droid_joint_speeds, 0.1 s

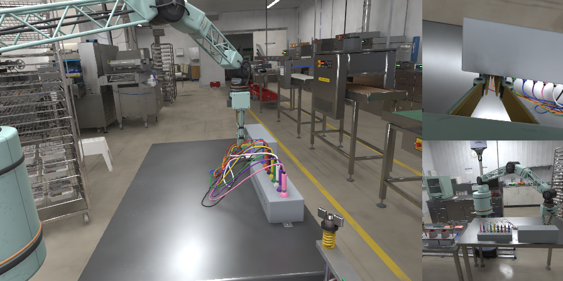R joints 46 74 52 0 54 44, 758 -743 67, 0 1 -100, -100 -1 0, 12. Torso joints 341. Base. Camera -633 -577 473, 96 -1 -27, -3 -100 -6

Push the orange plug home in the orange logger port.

[0.00, 0.00, -0.01, 0.00, 0.01, 0.00, 0.87, 0.000, 0.000, 0.000, 0.00]
